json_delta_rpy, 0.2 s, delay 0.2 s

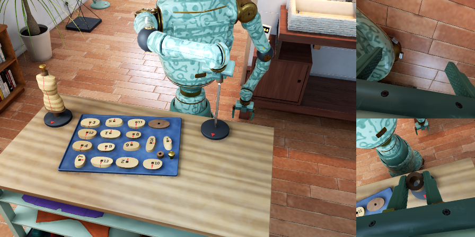R 481 -41 1152, -54 35 -77, 54 84 0, 26. L 12 359 462, 0 0 -100, 47 88 0, 110. Base. Camera 1489 -498 1862, -73 21 -65, 27 96 0

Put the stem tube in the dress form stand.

{"right": {"position": {"x": -2.7, "y": 1.2, "z": 0.3}, "grip": 0.19}}
